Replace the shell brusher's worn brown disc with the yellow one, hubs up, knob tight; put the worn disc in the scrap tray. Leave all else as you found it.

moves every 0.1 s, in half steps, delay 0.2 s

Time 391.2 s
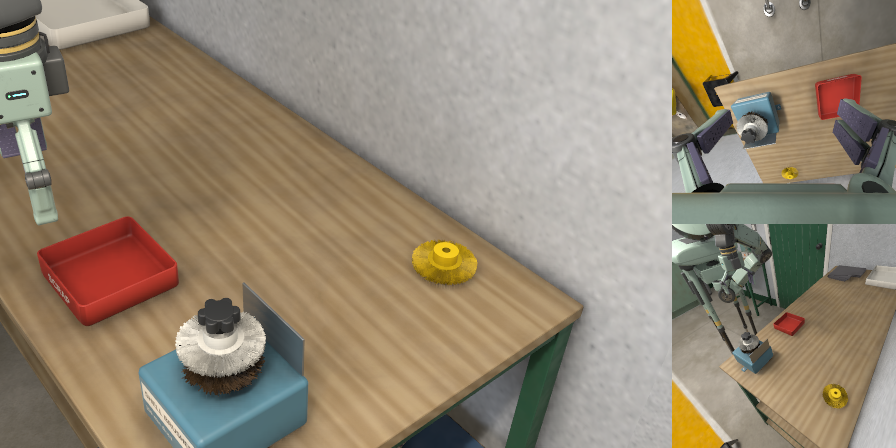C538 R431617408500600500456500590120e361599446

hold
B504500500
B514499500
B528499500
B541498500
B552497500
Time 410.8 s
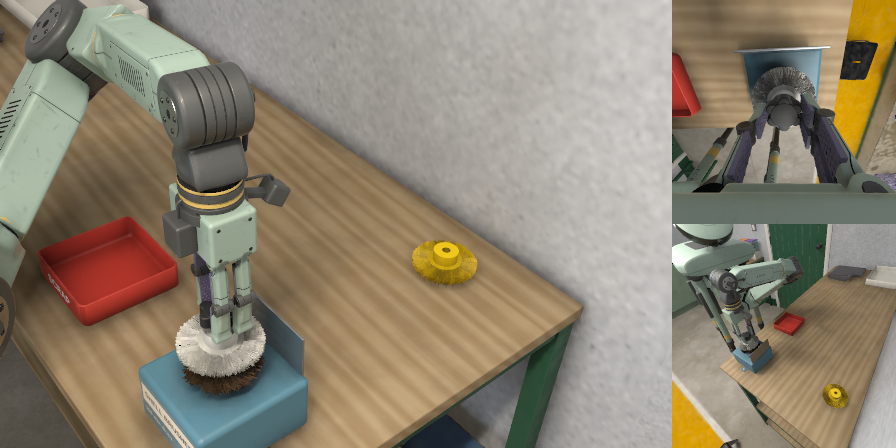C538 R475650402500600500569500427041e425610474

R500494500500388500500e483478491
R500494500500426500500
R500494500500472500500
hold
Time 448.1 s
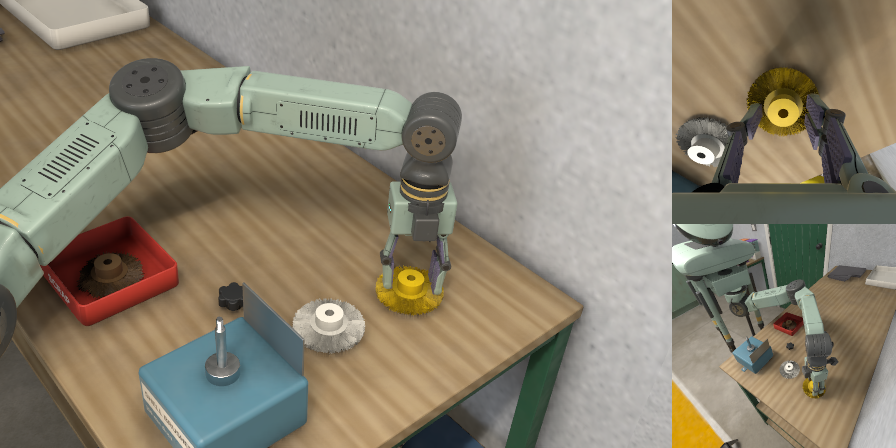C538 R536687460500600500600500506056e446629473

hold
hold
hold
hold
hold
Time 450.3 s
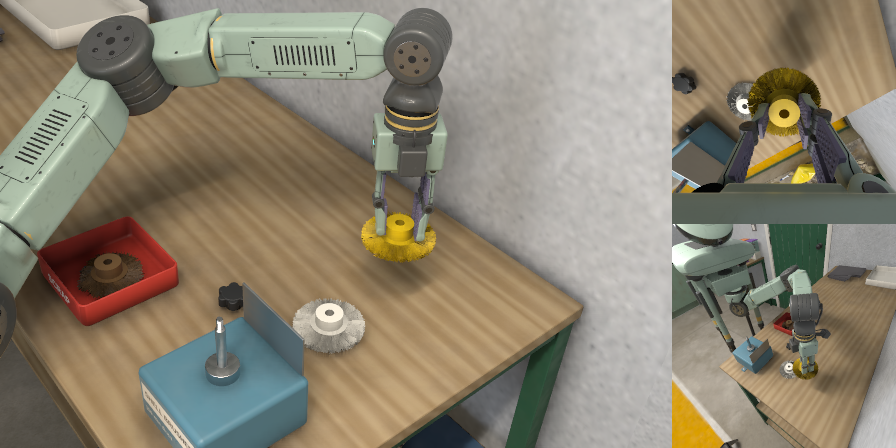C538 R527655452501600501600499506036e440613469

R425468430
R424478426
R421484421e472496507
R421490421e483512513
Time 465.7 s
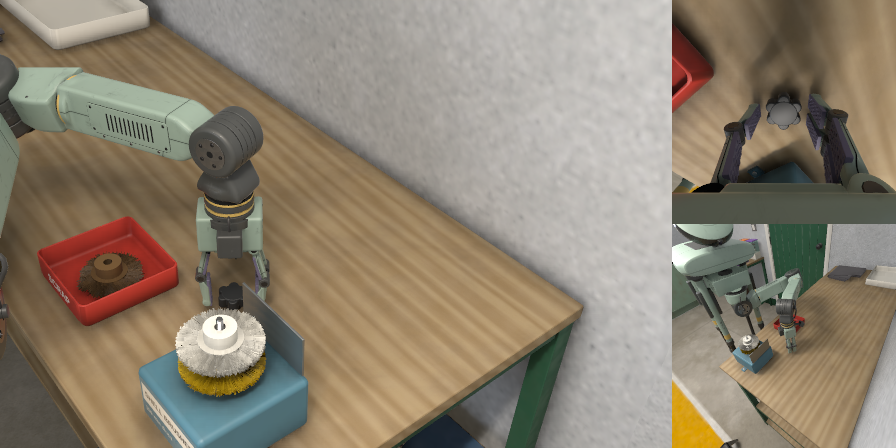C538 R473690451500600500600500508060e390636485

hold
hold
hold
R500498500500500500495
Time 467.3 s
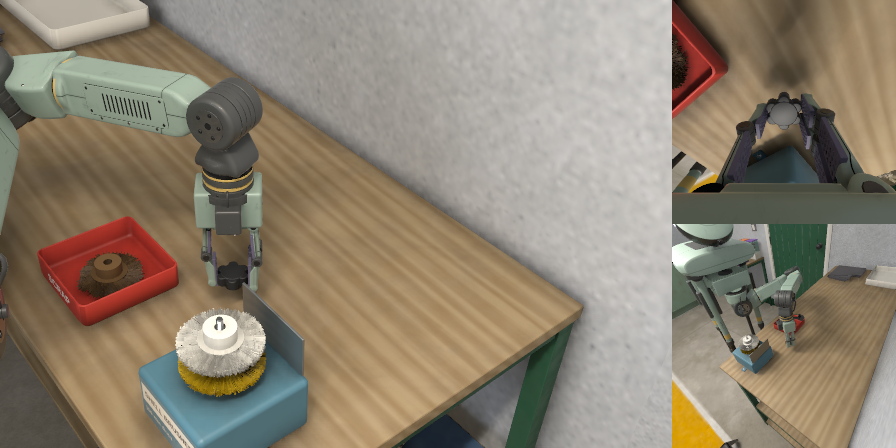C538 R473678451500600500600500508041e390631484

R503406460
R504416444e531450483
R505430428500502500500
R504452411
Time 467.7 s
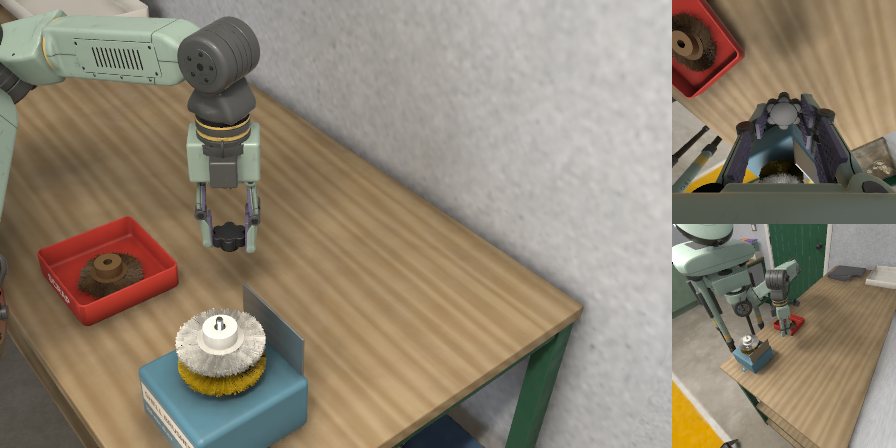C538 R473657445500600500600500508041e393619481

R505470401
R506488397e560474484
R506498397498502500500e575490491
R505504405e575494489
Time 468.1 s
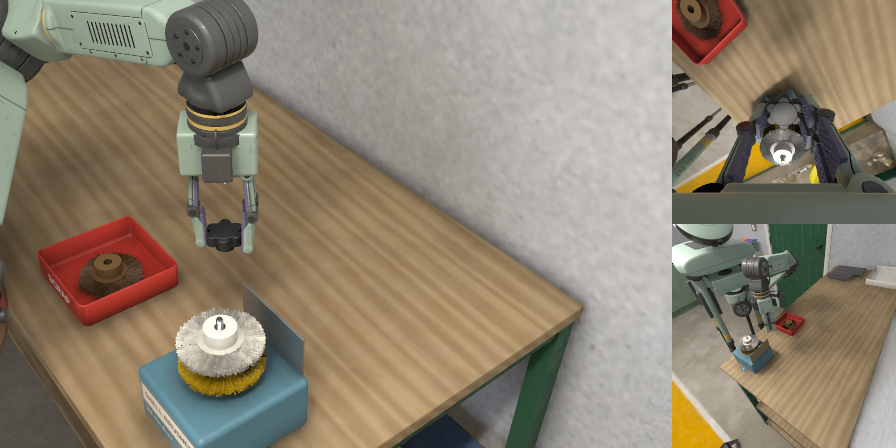C538 R474645427500600501600500507041e402608476

R503504413e575498487
R501504435e559502488
R503502458498502502500e535494488
R502500480e514494492
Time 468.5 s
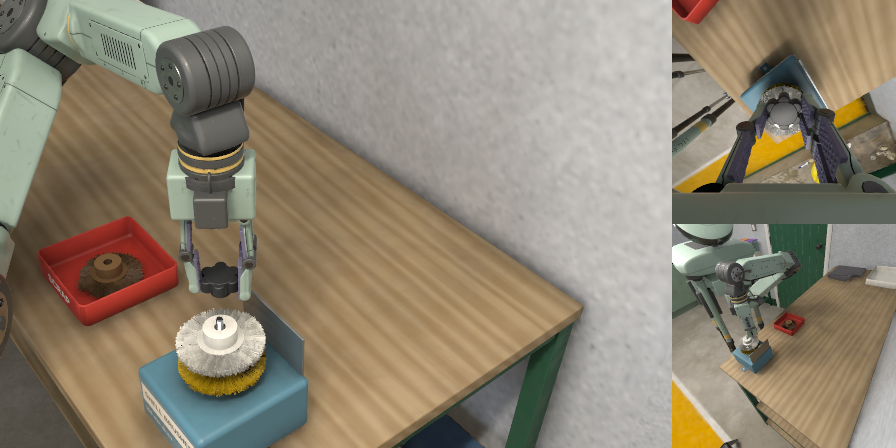C538 R475645407500600501600500506041e417606473

hold
R500500500
hold
hold
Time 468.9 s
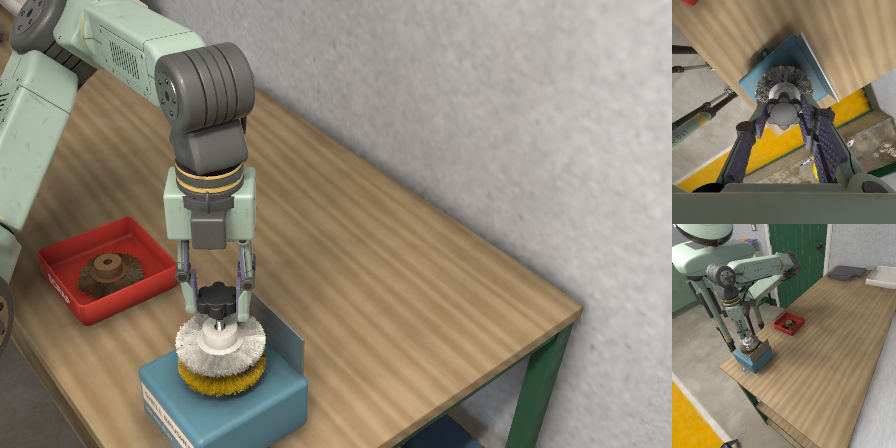C538 R475646401500600500600500505041e422605471

R500502498
R502506498
R502512498
R500516500
R498516500
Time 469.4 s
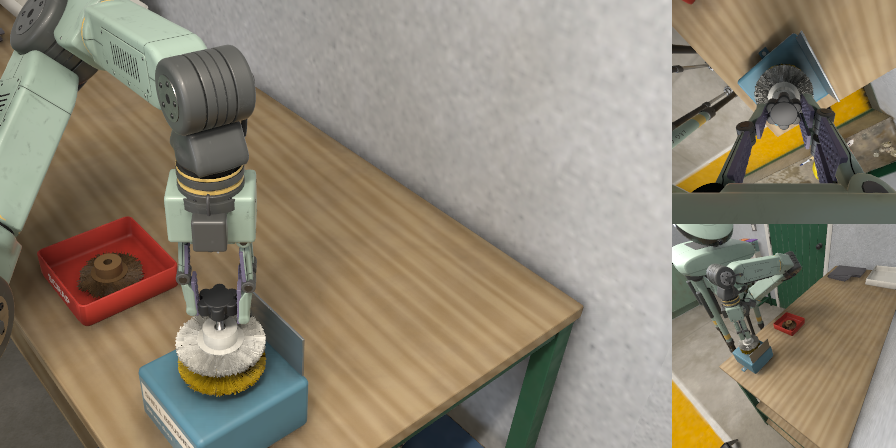C538 R475646401500600500600500505041e422605471

R500512500
R500510500
R500506500
hold
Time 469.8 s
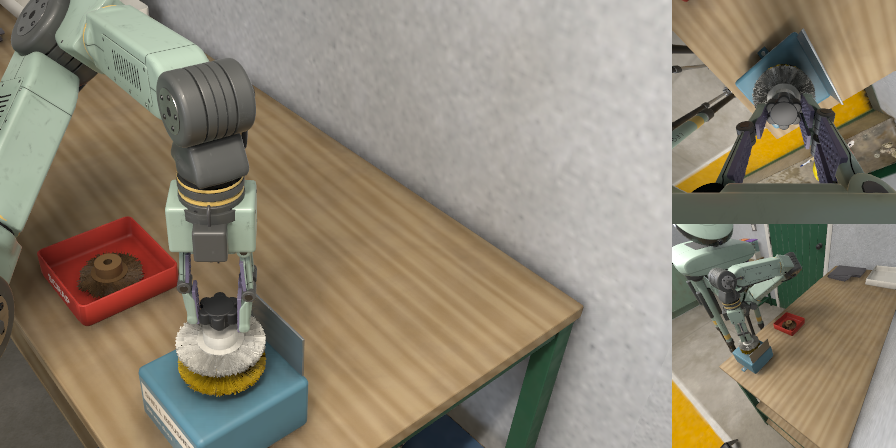C538 R475650401500600500600500505041e422606472

hold
R500502500500548498500
R500502500500596498500e555564520
R502502500500620500500
R502502500500620500500e549556511
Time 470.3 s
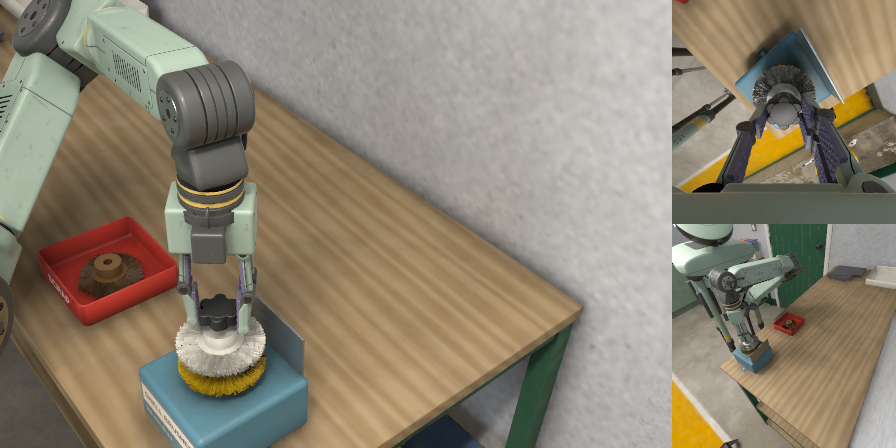C538 R475650401500600500600500494041e424608473

R502502500500622500500e522526504
R504502501500620500500e508510501
R504502499500622500500e500500500
R504502499500624500500e498498500
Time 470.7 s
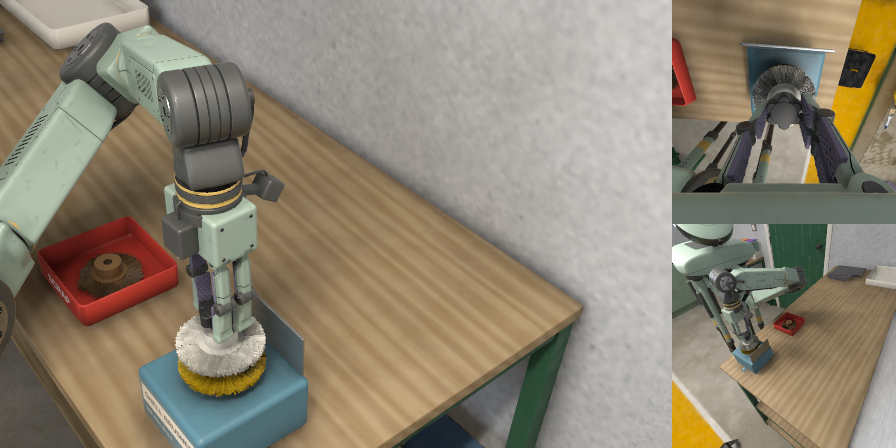C538 R475650401500600500560500420041e434619475

R504502499498620500500e502502500
R505502497498622500500e508508501
R505502497498622500500e500500500
R505502495498620500500e500500500
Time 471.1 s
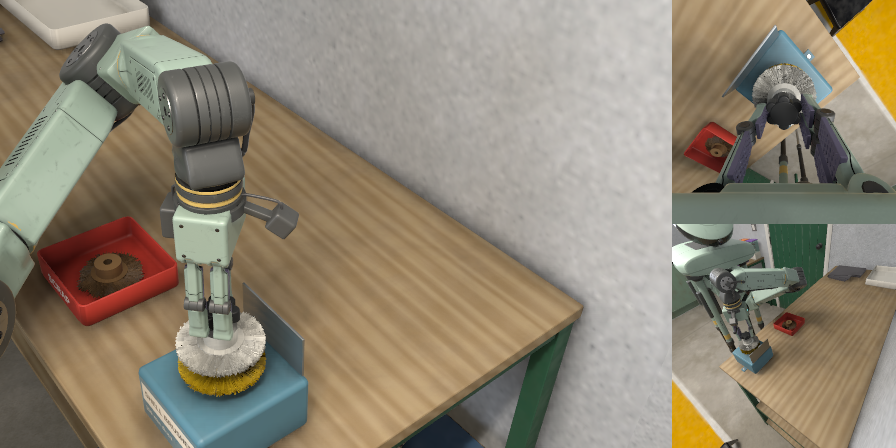C538 R475650402499600500488500401041e434619475

R503502494498624500500e504504501
R503502494498622500500e502502500
R503502494498622500500e500500500
R501502494498622500500e502504500
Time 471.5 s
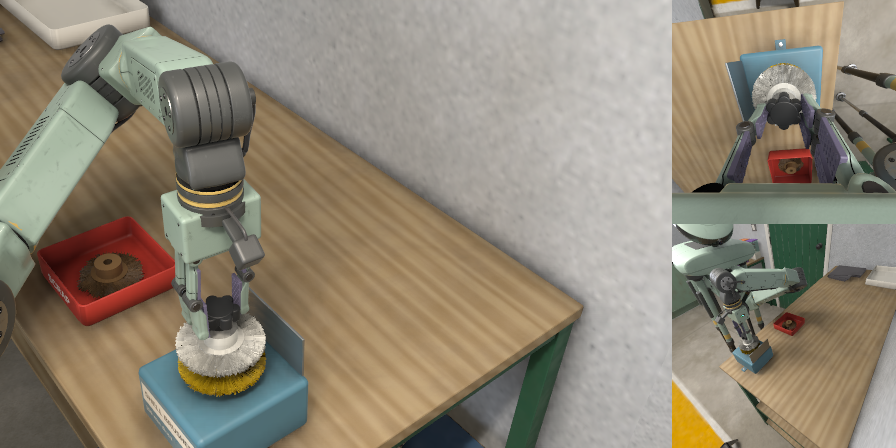C538 R475650402500600501411500454041e434620475

R501502492498620502500e500500500
R501502492498620502500e500498498
R499502494498622502500e502502500
R499502494498622502500e504504501
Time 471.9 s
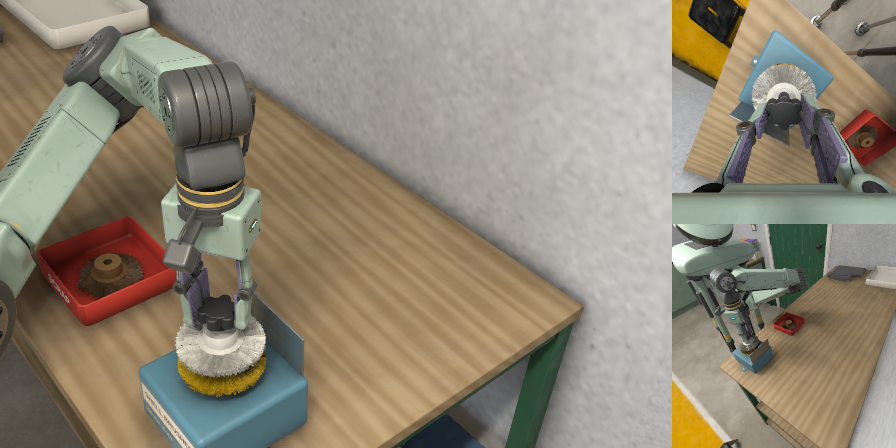C538 R476650402500600501408500539041e434620475

R499502494500622502500e504502501
R497502495500620502500e498498500
R497502495500622502500e498498500
R497502495500614502500e514514500
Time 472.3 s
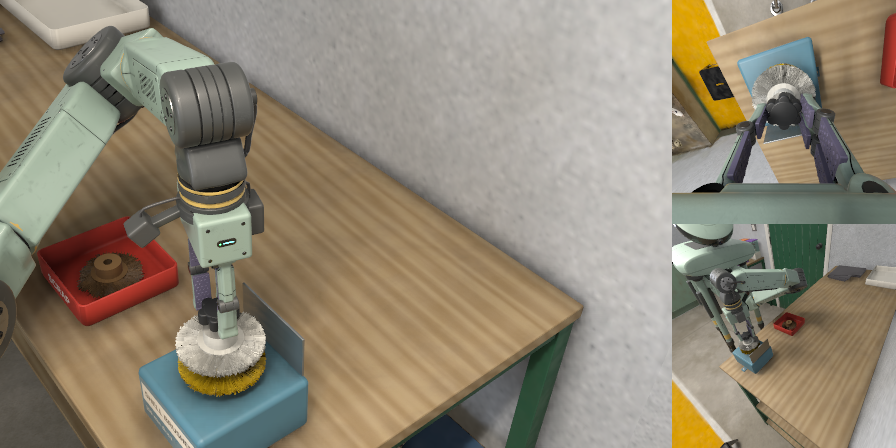C538 R476650402500600501471500596041e434620475

R496502497500574502500
hold
R498502498500506500500
hold
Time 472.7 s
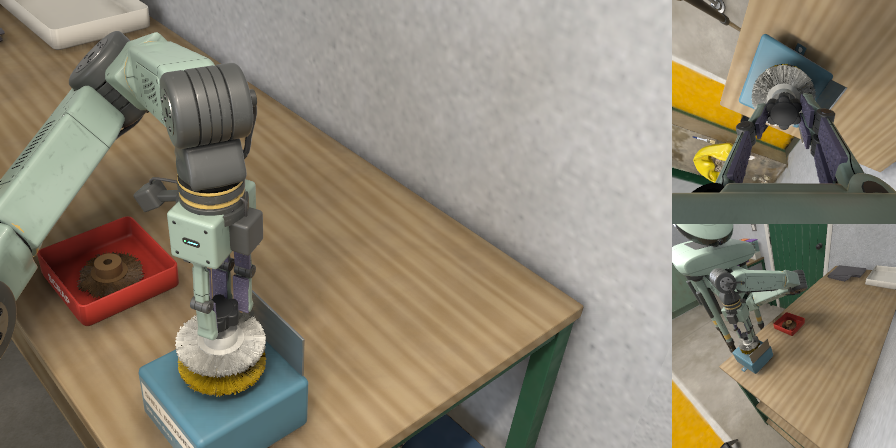C538 R476650401500600500539500592041e436622475

hold
R498500498500500502513
R498500498500492502500
R498500500500452500500e468466498
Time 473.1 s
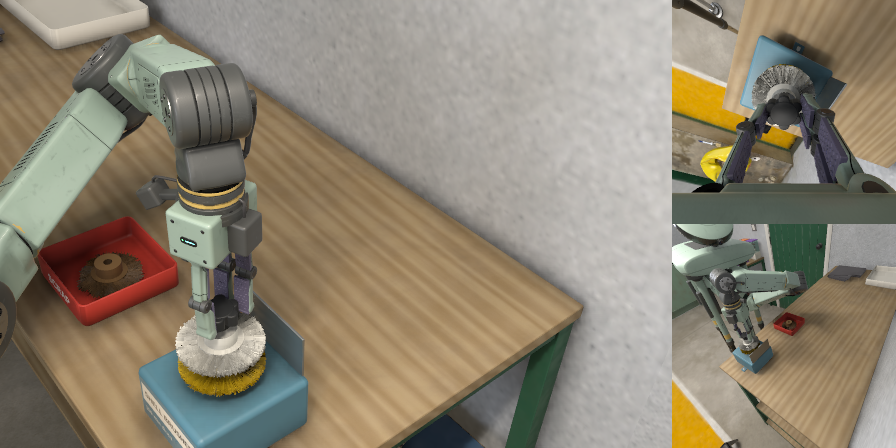C538 R476650401500600500545500589041e437623475

R498498502500408500500
R498498500500384500500
R500500500500378500500e455450490
R502500500500380498500e484484497
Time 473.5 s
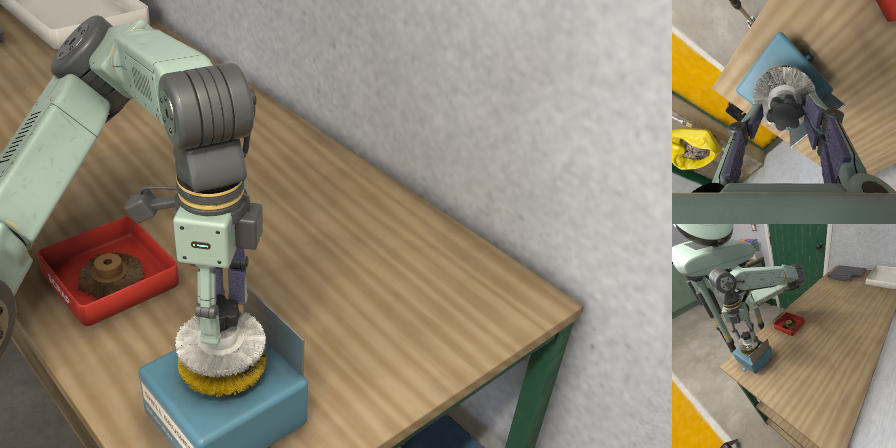C538 R475650401500600500503500600054e431616475

R502500500500378500500e498500502
R500500500500378500500e498500502
R500500500500378500500e498500502
R500500500500380500500e500502502
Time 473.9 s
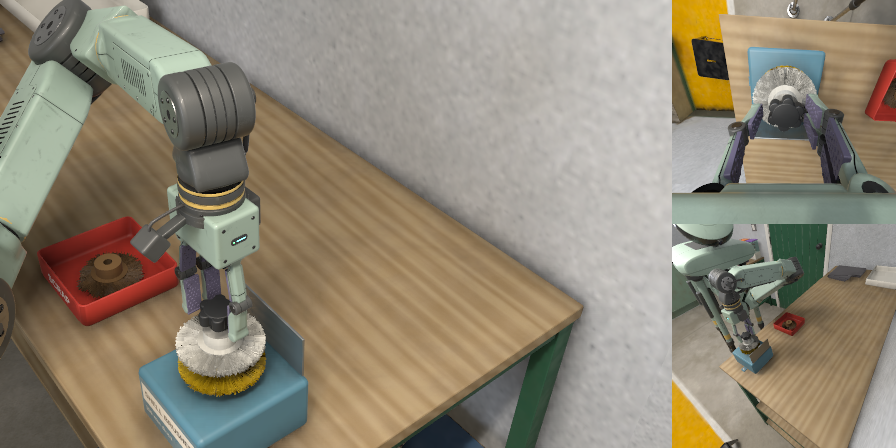C538 R476650401500600500425499566054e426610473

R500500500500380500500e502504502
R500500500500380500500e502504502
R500500500500382498500e500502502
R500500500500380500500e498498500
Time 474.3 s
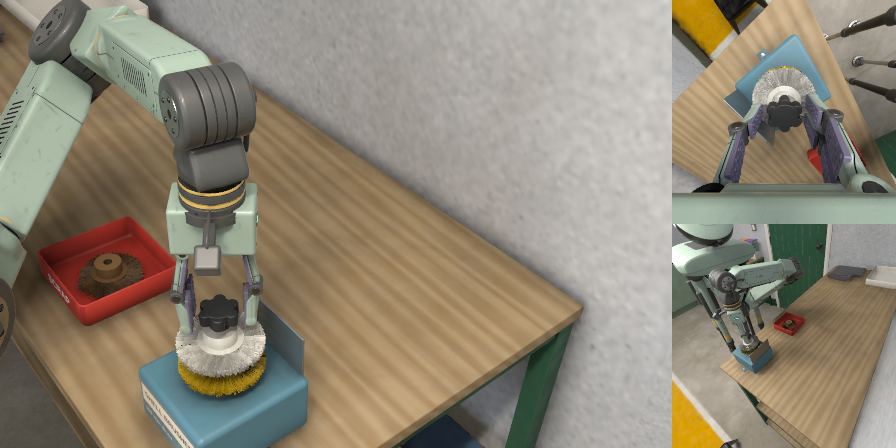C538 R475650401500600500401500485054e426610473

R500500500500378500500e500500500
R500500500500380500500e502502500
R500500500500380500500e504504503
R500500500500380500500e502502500
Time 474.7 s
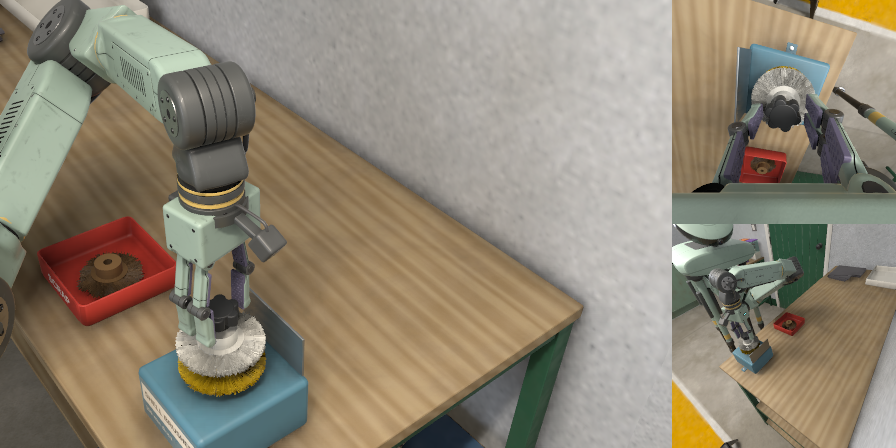C538 R475650401500600500448500415054e426610473

R500500500500378500500e498498500
R500500500500378500500e500502500
R500500500500378500500e500500500
R500500500500380500500e496496499
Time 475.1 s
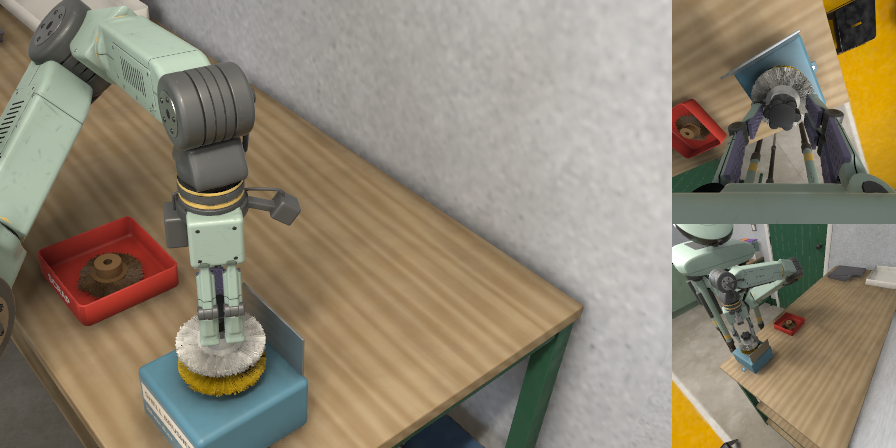C538 R475650401500600500532500405054e426610474

R500500500500378500500e500500500
R500500500500380500500e489486496
R500500500500390500483e487484496
R498500500500426500500e494492497
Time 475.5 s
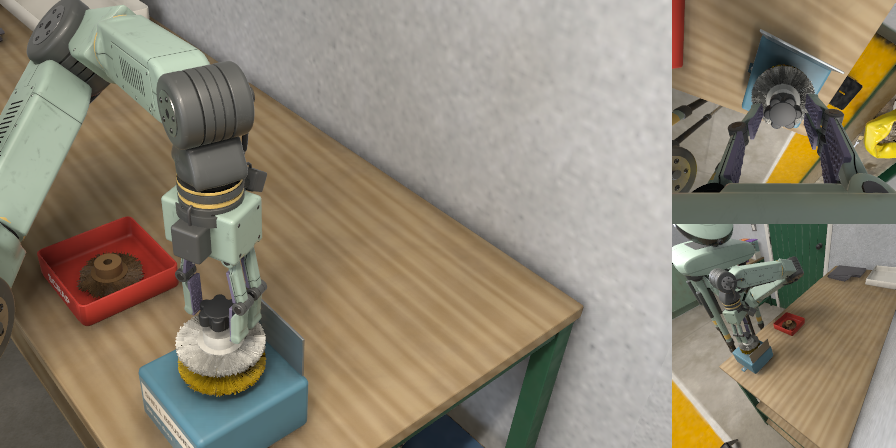C538 R475650401500600500589500454054e426610473

hold
R502500500500496500500
hold
hold
